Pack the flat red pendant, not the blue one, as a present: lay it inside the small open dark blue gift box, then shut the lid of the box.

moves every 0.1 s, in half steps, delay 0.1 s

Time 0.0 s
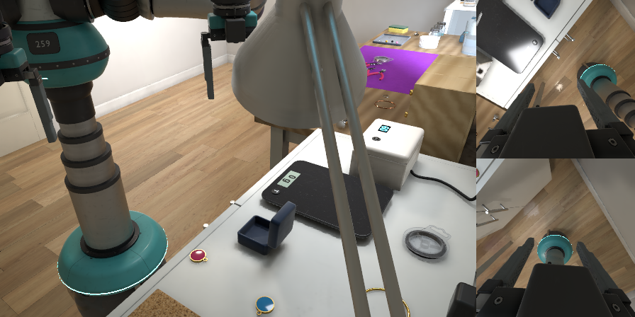C531 R411570383500600501401500483080e347528394 L497564415500600499401500484080e504532476

hold
E507490
E524465
E544436
E557417
E555420
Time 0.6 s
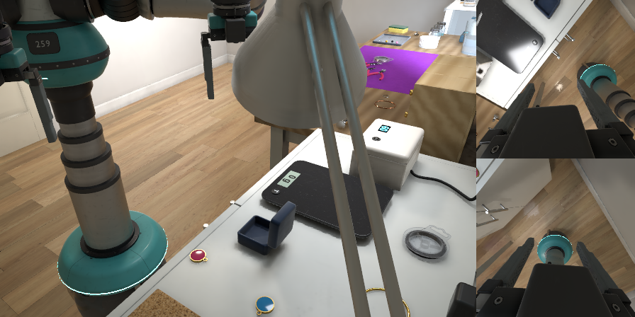C531 R411570383500600501401500483080e347528394 L497564415500600499401500484080e504532476

E539443
hold
hold
hold
hold
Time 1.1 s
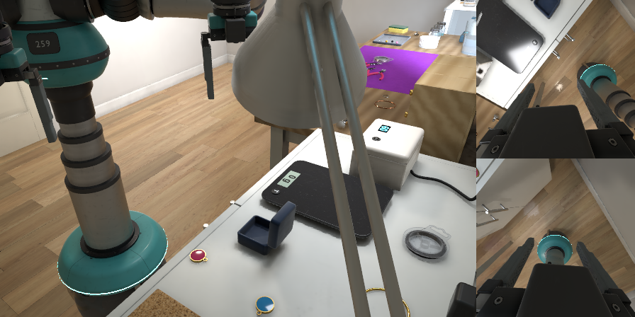C531 R411570383500600501401500483080e347528394 L497564415500600499401500484080e504532476

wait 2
L496508487500498500466
L491520469500494500500e497510475
L484536442499488499500e494510458
L478546425496484499500e490512445
L475552414496484499500e485512438
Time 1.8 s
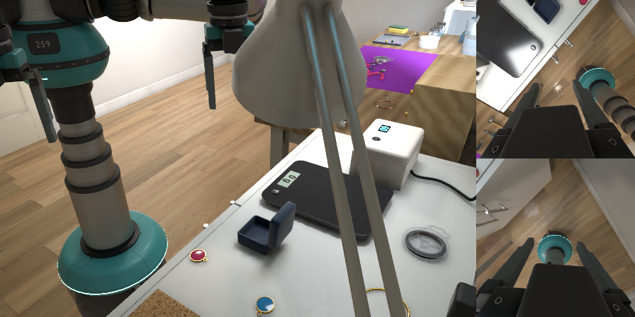C531 R411570383500600501401500483080e347528394 L495568408500600499402500479059e503534471

L475554411496484499500
L475554411497482497500
L474556413496482499500
L472556411496482499500
L474554413496482499500
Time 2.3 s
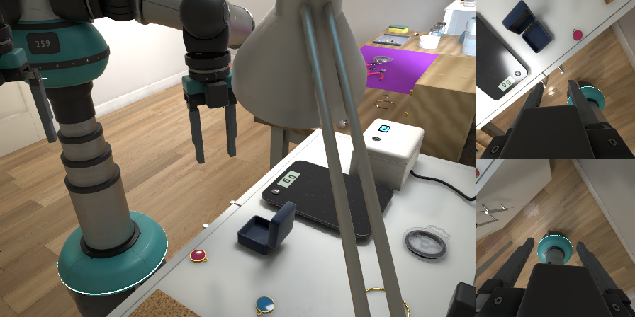C531 R411570383500600501401500483080e347528394 L488583384502600497407500463046e496541451

L475558411494482497500
L477560418494482497500
L480564435496482499500
L487566456496486499500
L496558479497490497500
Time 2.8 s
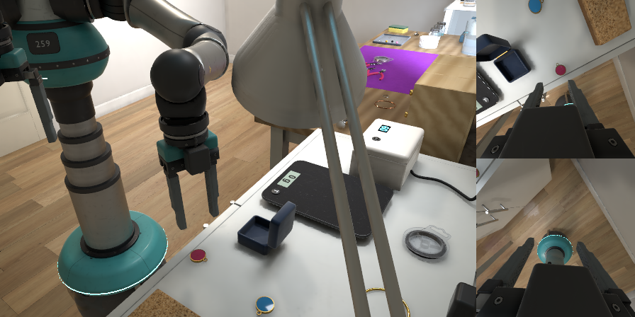C531 R411570383500600501401500483080e347528394 L481599362504600494414500448046e482546433

L499544493499492499500
L499522499
hold
hold
L500500500500500500494
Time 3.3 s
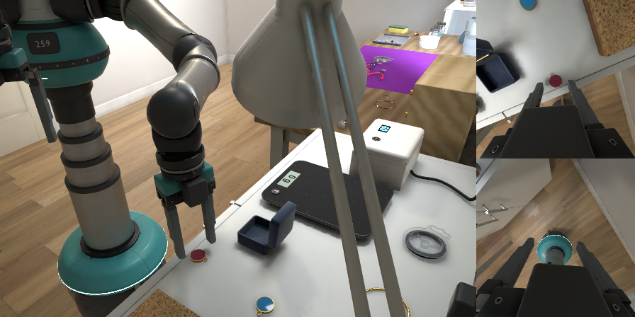C531 R411570383500600501401500483080e347528394 L480608359505600493417500444046e478550431

L501504499
L501506499500500500492
L500508497
L500510497
L500510497
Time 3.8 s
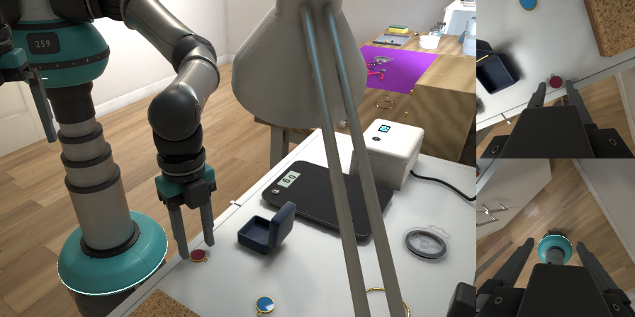C531 R411570383500600501401500483080e347528394 L481609359505600493418500443036e477550431

L499510499
L500512500
L500512500
L500512500
L500510500
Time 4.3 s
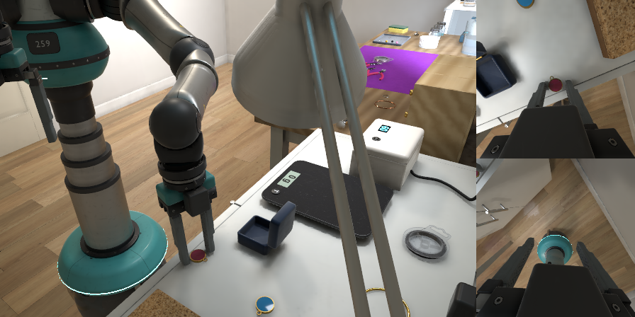C531 R411570383500600501401500483080e347528394 L481612359505600493418500443036e476551430

L500500500
hold
hold
hold
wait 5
L501498501499500501497
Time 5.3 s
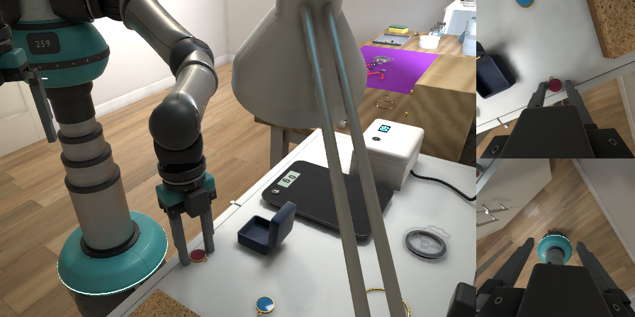C531 R411570383500600501401500483080e347528394 L481613359505600493417500443036e476551430

L501498501499498501485
hold
hold
L500502500500500500492
hold
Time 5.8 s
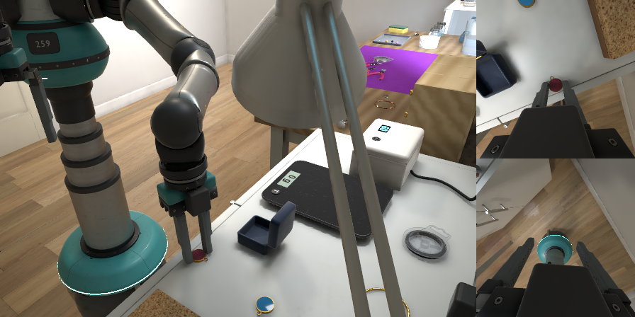C531 R411570383500600501401500483080e347528394 L481612359504600493418499443026e477551431

hold
L500502500500500500504
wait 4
L500486500500502500500
L501468501500506500500
L507442501500516500500
L518430507500526500500
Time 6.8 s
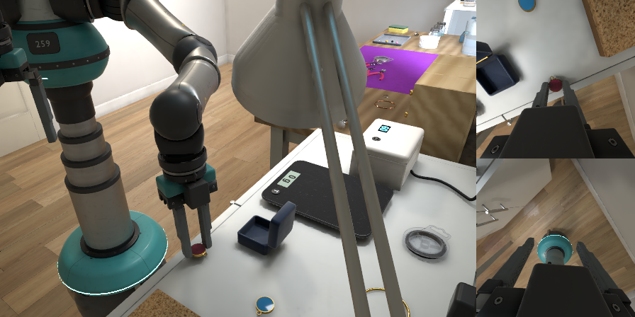C531 R411570383500600501401500483080e347528394 L481608359504600492416500446025e478550431

L545448519500532500500
L571476533500534500500
L585494539500534500500
L582500536500530500500
L565502528500522500500
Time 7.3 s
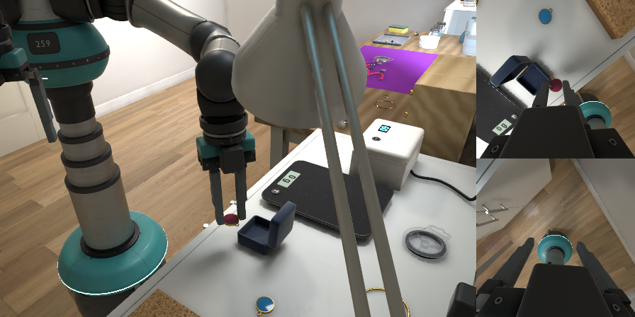C531 R411570383500600501401500483080e347528394 L497599366502600491404500473025e486545437

L541502518500514500500
L520500508500508500500
hold
hold
hold
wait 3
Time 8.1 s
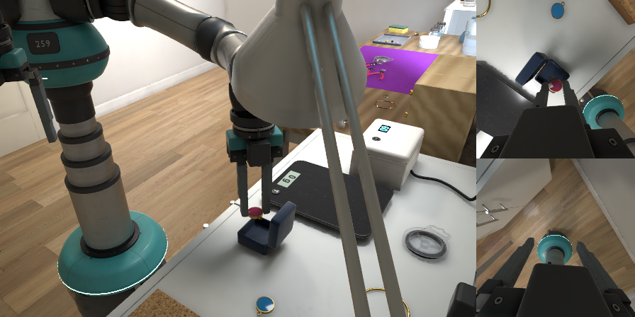C531 R411570383500600501401500483080e347528394 L505599369501600491402500483025e489544440

hold
L503512497
L507522496
L510530496
L511532497
L507530499
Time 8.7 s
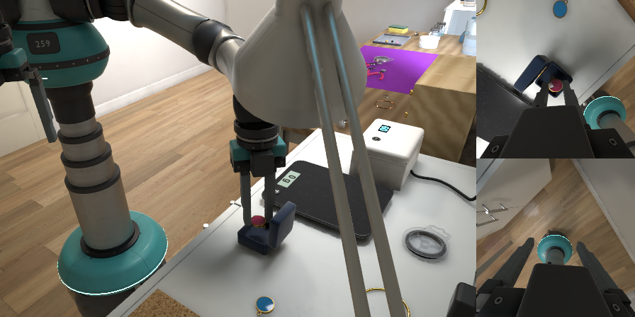C531 R411570383500600501401500483080e347528394 L507604369501600491402499483025e487545439

L504526499499502499500
L500522500
L500518500500500500500
L500512500
L500508500
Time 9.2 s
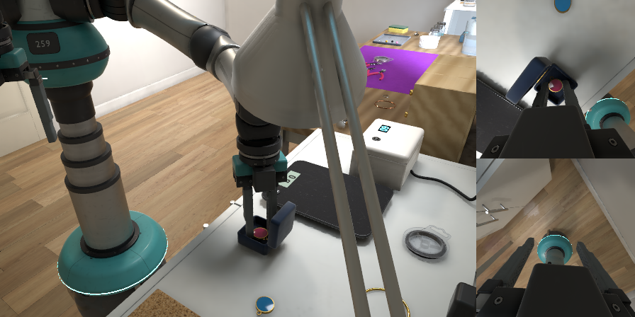C531 R411570383500600501401500483080e347528394 L508610368501600491401500483025e486547438

hold
L500502500500500500514
L500502500500500500505
hold
hold
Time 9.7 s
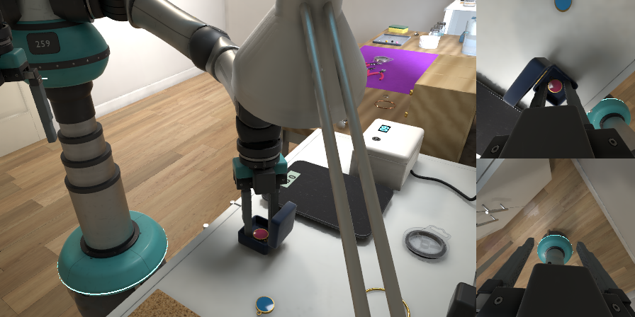C531 R411570383500600501401500483080e347528394 L508611368501600491401500483030e486547438

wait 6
L500482500
L501464501500498500500
L503450500497486497500
L503442500493474496500
L501440499490468493500e523484525
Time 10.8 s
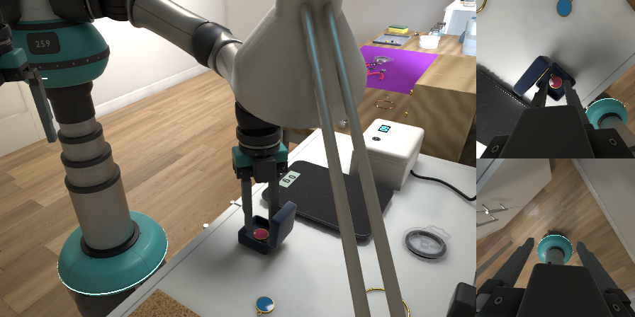C531 R411570383500600501401500483080e347528394 L508604368503599490402500479030e488545440

L504440499490464493500e520480522
L508448494490464493500
L515458490490464493500
L527474481491464494500
L538488473489464494500
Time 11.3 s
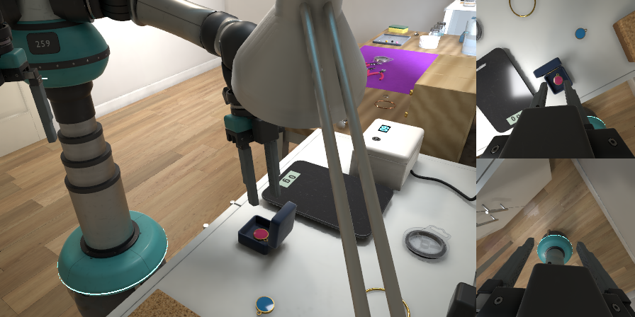C531 R411570383500600501401500483080e347528394 L510589367513598483414503448030e492541444

L544496467489464494500
L546500467490464493500
L544508470491468492500
L534520477493474493500
L517534489496484496500
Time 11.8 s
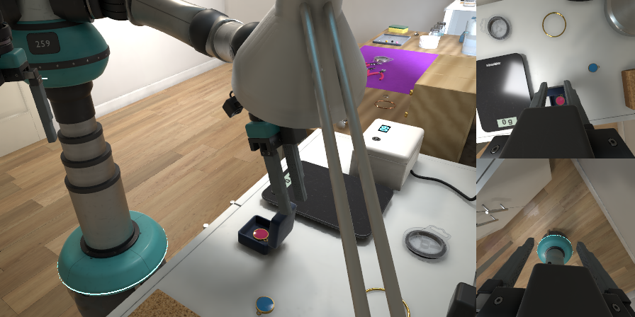C531 R411570383500600501401500483080e347528394 L521588359525595480436500423030e486539435

L500538500
L482524513
L469502523
L461494529
L459498530
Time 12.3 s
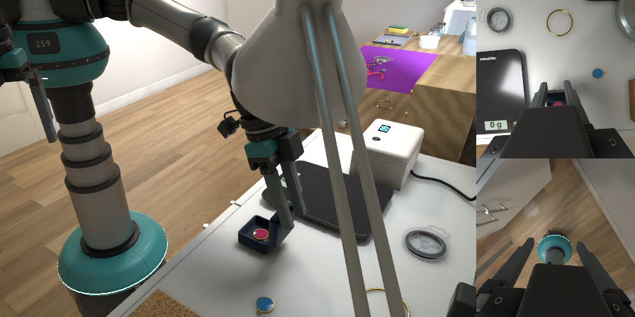C531 R411570383500600501401500483080e347528394 L519594360528594480442500419030e487543438

L461508529
L462516527
L469524523
L475528517
L482526513
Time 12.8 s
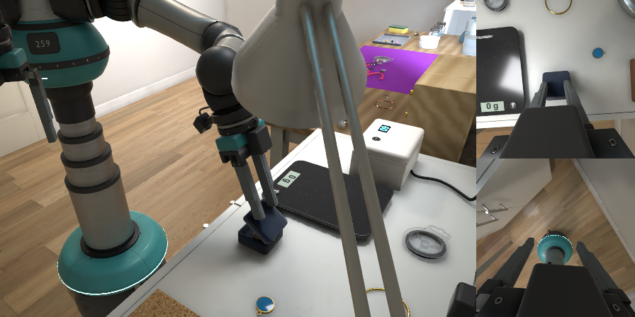C531 R411570383500600501401500483080e347528394 L509597368528594480442500419030e492548447

L489522509
L496514504e503498506
L499508501
L499504499
hold
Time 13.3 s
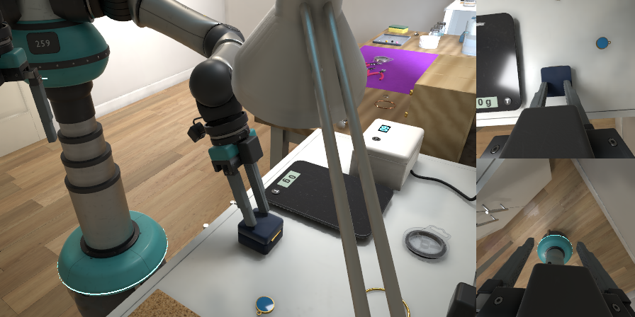C531 R411570383500600501401500483080e347528394 L506602370528594480442500419030e492549449

hold
hold
hold
L499488501
L493470504500500500540
L480450514499500499540
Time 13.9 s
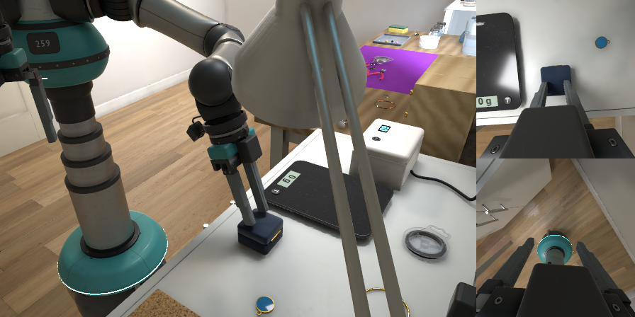C531 R411570383500600501401500483080e347528394 L506600370527594480442500419030e492549449

L462436527500500500540
L451432536500500500539
L451438536
L463456529
L476472519
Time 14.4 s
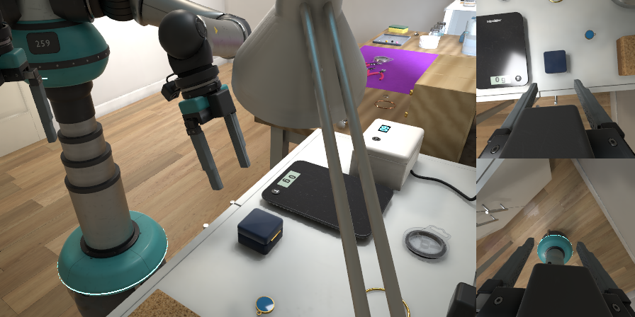C531 R411570383500600501401500483080e347528394 L495584378528594479441499419073e496545453

L487486510
hold
hold
hold
hold
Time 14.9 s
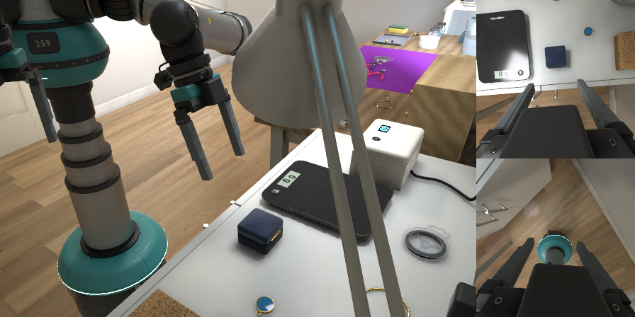C531 R411570383500600501401500483080e347528394 L493581380528594479442500419080e497544454

hold
hold
hold
hold
hold
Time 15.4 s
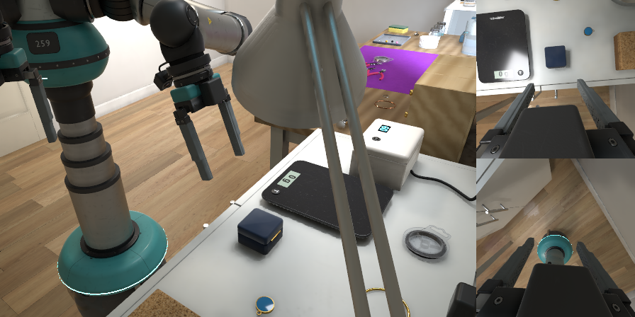C531 R411570383500600501401500483080e347528394 L493581380528594479441500419080e496544454

hold
hold
hold
hold
hold
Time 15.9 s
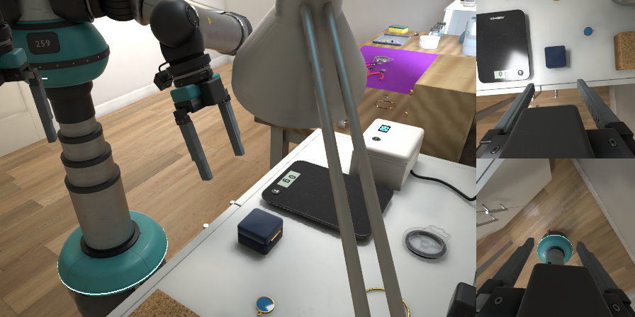C531 R411570383500600501401500483080e347528394 L493581380528594479441500419080e496544454

done
